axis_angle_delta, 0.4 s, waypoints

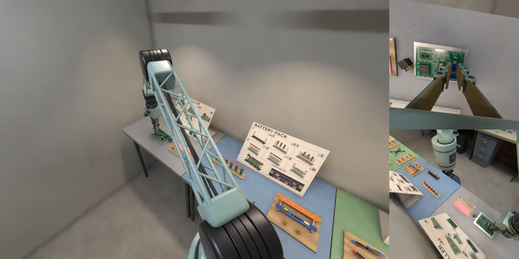R 925 -403 48, 0 0 -100, 100 0 0, 17. Base. Camera 36 144 833, 51 -60 -62, -76 -65 0

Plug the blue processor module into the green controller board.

position: 0.0 0.0 0.1; rotation: 0.57 -0.09 -0.82 0.2; gripper: 3.2
base: 0.0 0.0 0.0
